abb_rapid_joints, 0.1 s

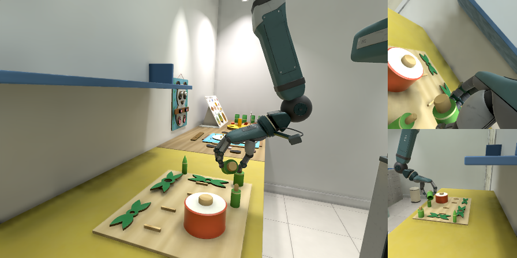R joints 9 79 123 -75 -9, 457 -50 113, 25 -13 -96, 97 -2 25, 35, tips 15 20 124, 20 70 125, 4 69 125. Torso joints 898. Camera 563 521 324, 0 -98 -19, -100 -1 4
MoveAbsJ [8.6,79.4,123.4,-74.9,-9.1], vmax, fine, tool0;
g_MoveTo 34.6;
Set_thumb [15.3,19.9,124.0];
Set_index [20.4,69.6,125.0];
Set_middle [3.6,69.4,125.3];
Set_torso [898.2];

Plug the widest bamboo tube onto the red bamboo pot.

MoveAbsJ [7.6,80.3,122.9,-77.1,-2.4], vmax, fine, tool0;
g_MoveTo 20.1;
Set_thumb [16.4,39.9,119.3];
Set_index [20.4,57.4,121.7];
Set_middle [4.0,61.3,123.0];
